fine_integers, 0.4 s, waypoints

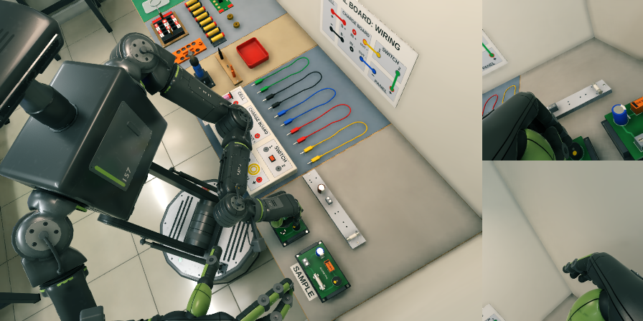R 465 -174 1278, 20 90 -39, 98 -16 13, 96, tips 15 -12 123, 21 106 124, 4 106 125, -13 107 122, -28 104 102. L 472 -6 877, 25 -10 -96, -70 -71 -11, 0, tips 21 -45 80, 17 -48 124, 6 -44 74, -10 -40 66, -22 -39 60. Camera 558 -192 1749, -30 34 -89, 94 29 -20
46504,-17436,127801,-16079,-14941,-12002,9600,1494,-1202,12307,2112,10563,12425,395,10632,12533,-1255,10667,12163,-2814,10435,10223,47169,-613,87713,-28612,12010,-4266,0,2097,-4451,8007,1722,-4801,12409,621,-4381,7424,-989,-4020,6617,-2249,-3873,5994

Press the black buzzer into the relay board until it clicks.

46518,-17466,127792,-16080,-14952,-12004,9600,1492,-1200,12307,2113,10562,12425,393,10631,12533,-1256,10666,12164,-2815,10434,10224,47288,-433,87204,-25957,15533,-3533,0,2072,-4436,8013,1689,-4897,12460,617,-4372,7483,-987,-4020,6606,-2246,-3874,5985
